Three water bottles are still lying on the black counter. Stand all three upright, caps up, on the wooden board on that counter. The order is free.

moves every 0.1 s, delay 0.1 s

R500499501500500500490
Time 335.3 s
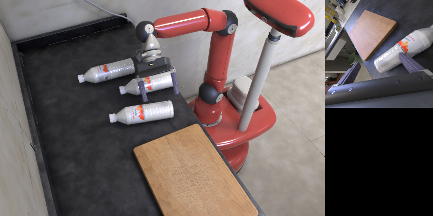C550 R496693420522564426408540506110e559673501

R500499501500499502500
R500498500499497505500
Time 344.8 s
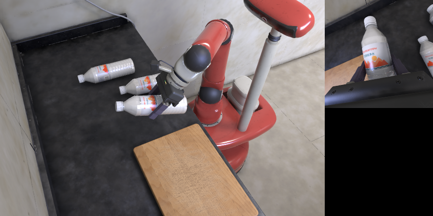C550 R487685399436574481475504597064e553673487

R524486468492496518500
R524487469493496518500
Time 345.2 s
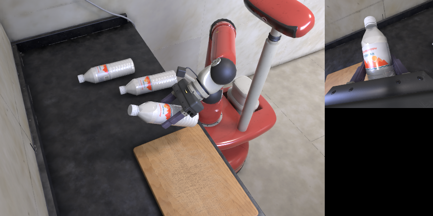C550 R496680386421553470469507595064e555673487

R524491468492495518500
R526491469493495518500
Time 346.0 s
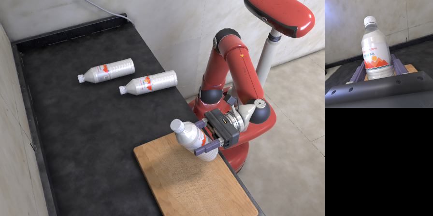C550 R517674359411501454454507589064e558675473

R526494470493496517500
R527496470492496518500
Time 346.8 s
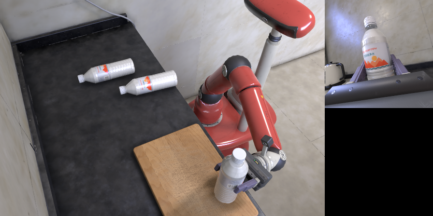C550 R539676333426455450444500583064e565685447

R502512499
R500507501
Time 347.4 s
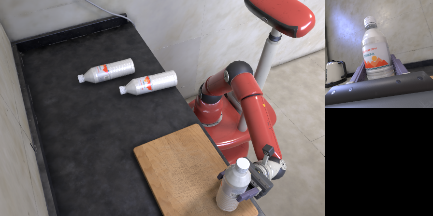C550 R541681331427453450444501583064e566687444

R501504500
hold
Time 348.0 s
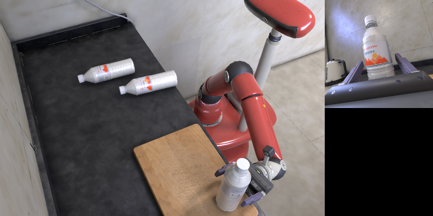C550 R541682332427453450444500583090e566687444

R523493522500500499500
R520490535502501495500
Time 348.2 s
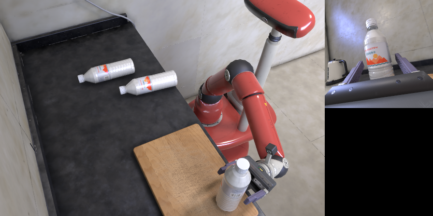C550 R544682334427453450444500583090e567686446

R510488545504502490506
R496490549506502486500
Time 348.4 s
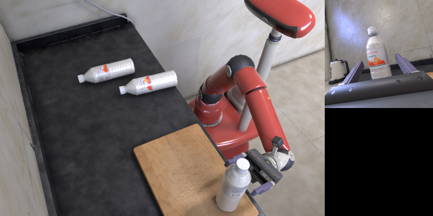C550 R549680340426456450444500583090e568683451

R484495547508503484504
R477498545509503483500
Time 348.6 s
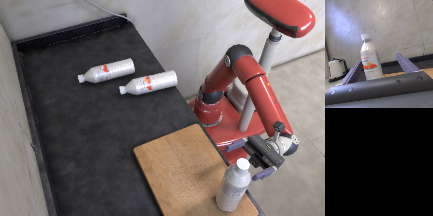C550 R549678350421465449445502583096e566679460

R475499544509503482500
R475501544508503482500
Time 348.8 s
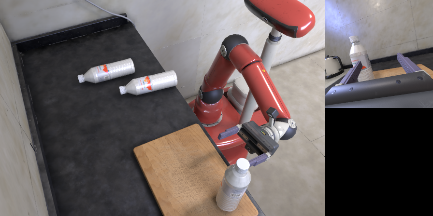C550 R544678359417478449447503585100e563676470

R474502544508503483500
R473503544509503483500
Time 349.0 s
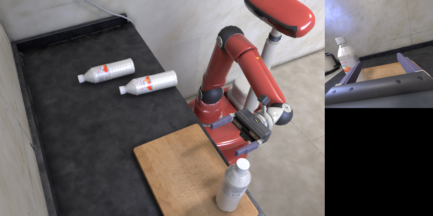C550 R540678368414491449449505586100e560673480

R474503544509503482500
R474504545509503482500
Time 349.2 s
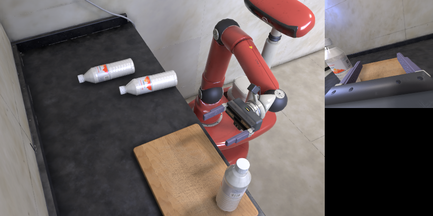C550 R534679377413504451451505587100e558672489

R474504544508503483500
R474504544508503483500e488503535
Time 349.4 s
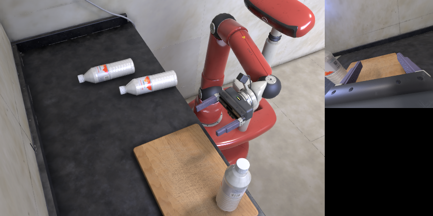C550 R529680386413518453453505588100e556672497

R475505544508503482500
R475506545509502482500
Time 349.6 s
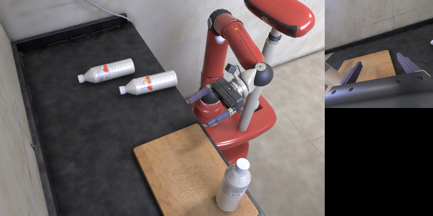C550 R524680395415531456456506590100e554673505

R475506545509503482500
R475506545509503483500
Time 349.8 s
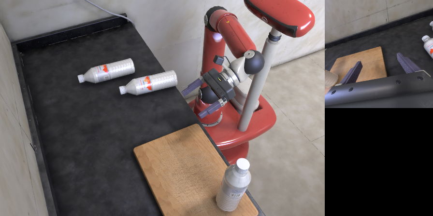C550 R519682404420544460458506590100e552674512

R476507544509503483500
R476508545508503483500e490507520
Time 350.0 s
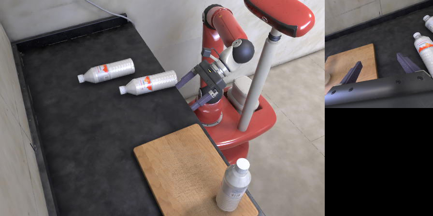C550 R514683413425556464460505592100e551675517

R477509545508503483500e489507517
R477509545509503483500e491506515
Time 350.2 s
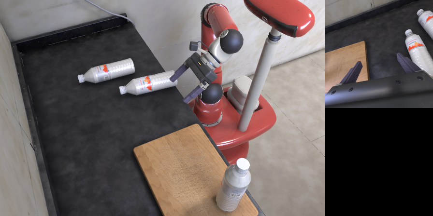C550 R509685422432566469463504593100e549677522

R477510545509503483500e493505512
R477511544508503484500e493505513
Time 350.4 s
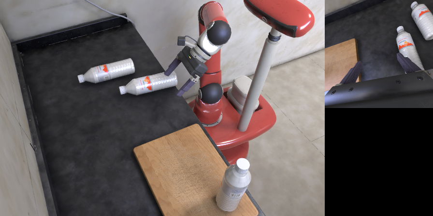C550 R504687431440576475465503594100e547678525

R477512543507502485500
R480511538505502490500
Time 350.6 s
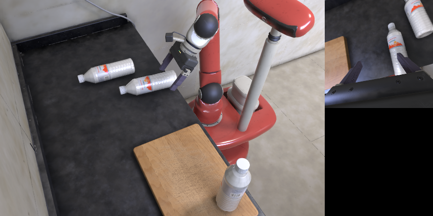C550 R500689440448583480467502594100e545679528

R484510530503501494500
R489507520
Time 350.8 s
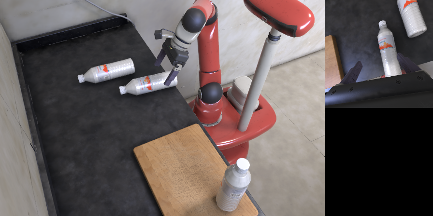C550 R495691448456588484468501595100e544680531

R493504513
R497502506501501500500
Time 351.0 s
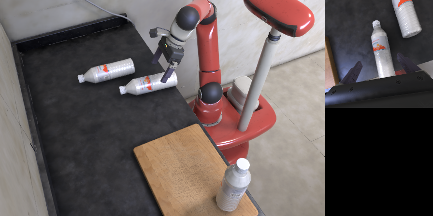C550 R493693452458589485468501595100e544682533

R499500502
hold
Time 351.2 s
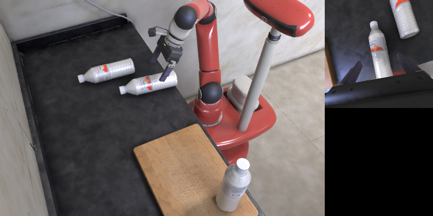C550 R492694454457589485468500595100e544682534

hold
R498504500
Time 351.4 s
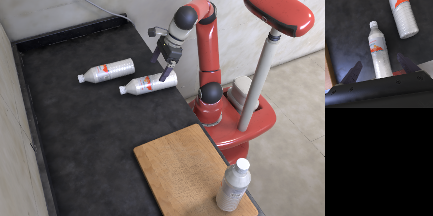C550 R492694454458589486469500595100e544682534

R495510499
R490519497
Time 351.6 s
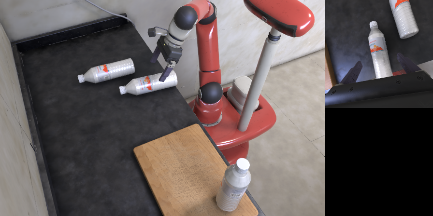C550 R492694454457589486469500595100e544682534

R486526496
R484530495e494503504
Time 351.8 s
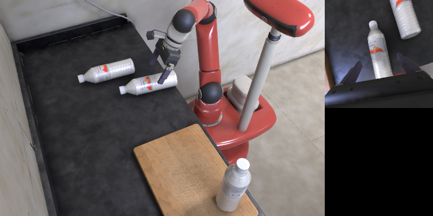C550 R490698453457589486469500595100e544682535

R485529496499500500487
R488524496
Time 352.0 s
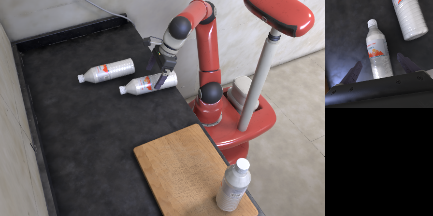C550 R486704452458589486469500595100e543683535

R491519498500500500484
R494513498
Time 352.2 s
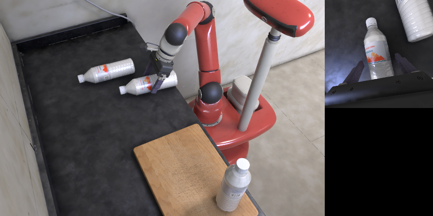C550 R484709451458589486469500595087e542683536

R496508499
R498503500
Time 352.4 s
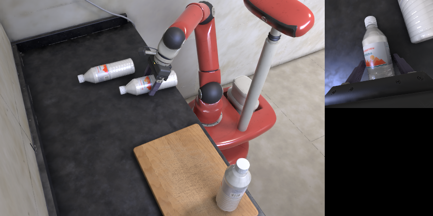C550 R482713451458590486469500595080e542683535

hold
hold
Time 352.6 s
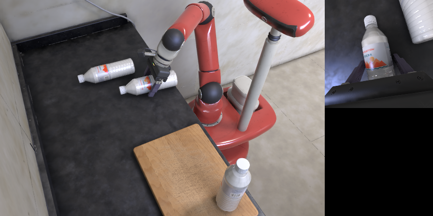C550 R482713451458590486469500595080e542683535

R500499500500500500470
hold
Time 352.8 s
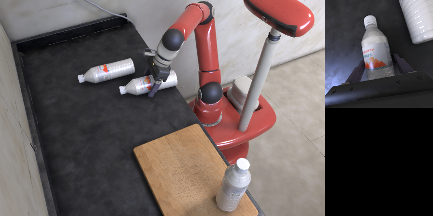C550 R482713451458590486469500595080e541683535

hold
hold
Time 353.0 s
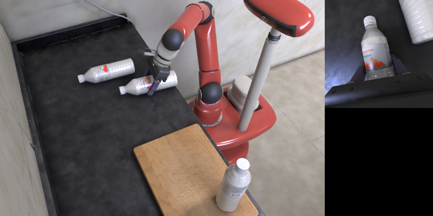C550 R482713451458590486469500595064e541683535

hold
R501496501
R501492501
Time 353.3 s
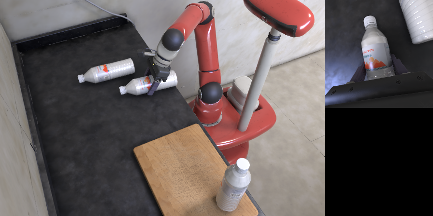C550 R482713451458590486469500595064e541683535

R501482501
R501474500
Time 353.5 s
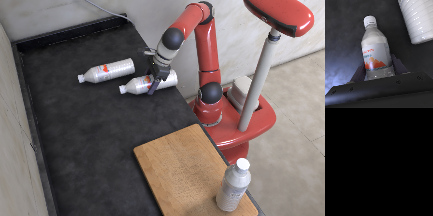C550 R482712451458590486469500595064e542683535

R501468500
R501467500
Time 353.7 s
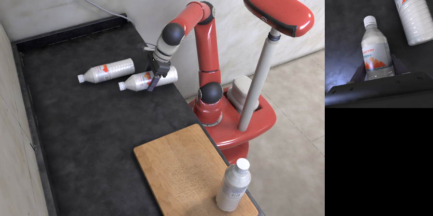C550 R482706451458590486469500595064e542682534

R501473501
R501483501e497499496
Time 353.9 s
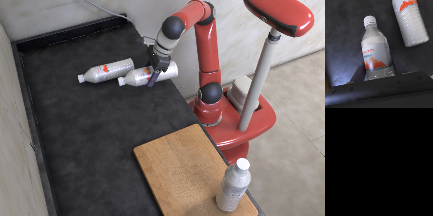C550 R482700451458590486469500595064e542681531

R500491500
R500496501
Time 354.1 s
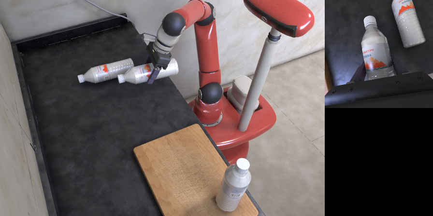C550 R482697451458590486469500595064e542681530

hold
hold
R502494497
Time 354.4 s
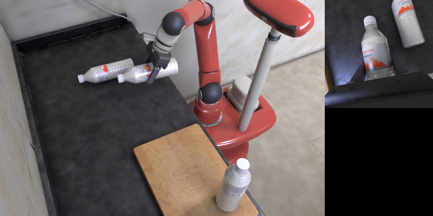C550 R482697451458590486469500595064e541681530

R505489493499500501500
R509482484498499504500
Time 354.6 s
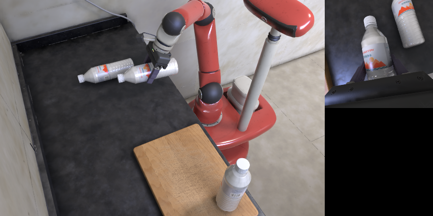C550 R482697450458590486469500595064e541681530

R512477476496498507500
R514475469493497512500
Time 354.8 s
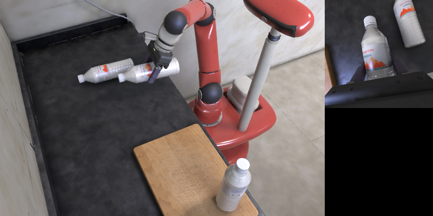C550 R483694448456588485468500595064e542680528

R515476466491496515500
R516479465490495516500
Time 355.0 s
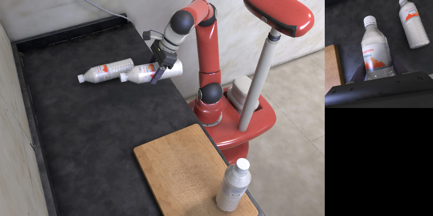C550 R486689441450584480467502594064e543679526

R517482464490495516500
R517485464490496517500e503499498
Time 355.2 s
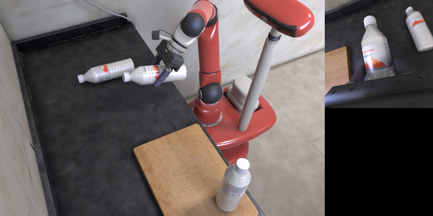C550 R489685434441576473463504593064e544678525

R517486464490496517500
R517487464490495516500
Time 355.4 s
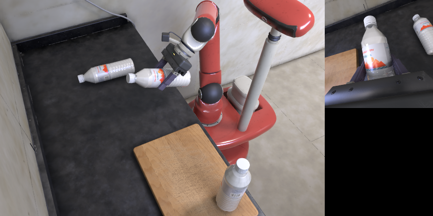C550 R492682426433566466460506591064e545678524

R517488464490495516500
R518490464490496516500
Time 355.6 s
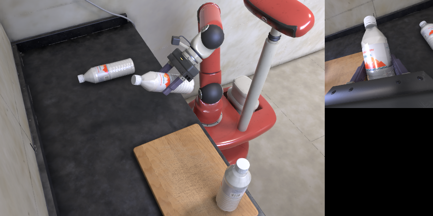C550 R496680418427556460456507590064e546677523

R519491464490496516500
R518491465490495516500
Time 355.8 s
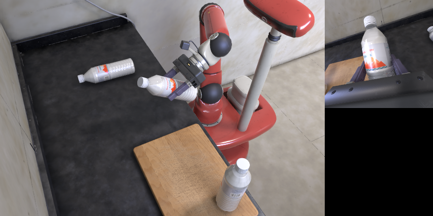C550 R499678410423544454453508588064e548677521

R518491465490495517500e506496484
R518492465490496517500e505495480
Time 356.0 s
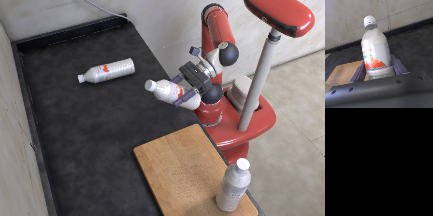C550 R503676403420531449449509586064e550676518

R519492464490496517500
R519493464490496516500
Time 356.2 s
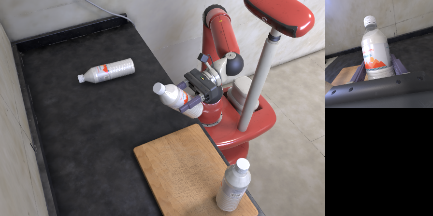C550 R507675395418518445445508583064e551675514

R520494465490495516500
R520494465490495517500
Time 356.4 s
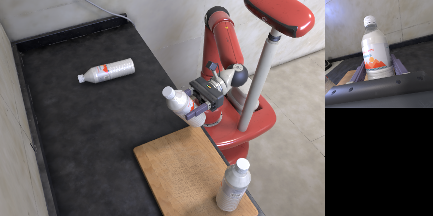C550 R511674388419504442442508581064e553674509

R520494465490496517500
R520495465490496517500
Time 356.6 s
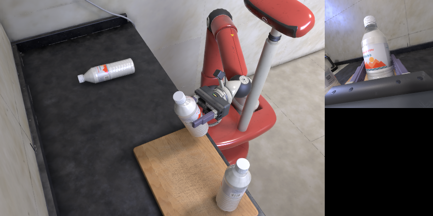C550 R515673380421490439439506579064e554673503

R521497465490496517500
R522500464491496516500
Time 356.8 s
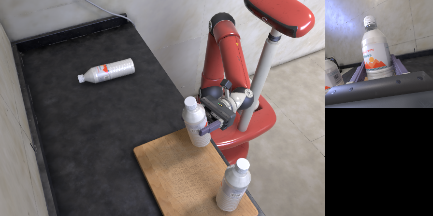C550 R519672373425477438436505577064e556672495

R523504464492496514500
R518512471494497509500
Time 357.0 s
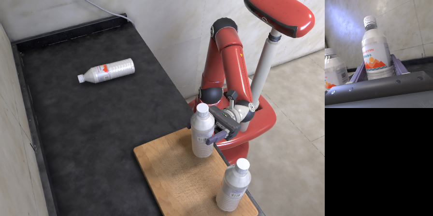C550 R523672365430465438433502575064e557673486

R511518481497498505500
R505517491
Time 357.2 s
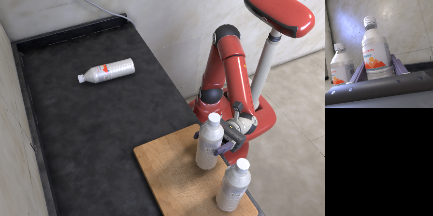C550 R528675358434457439432501573064e558674478

R502512498
R500507501
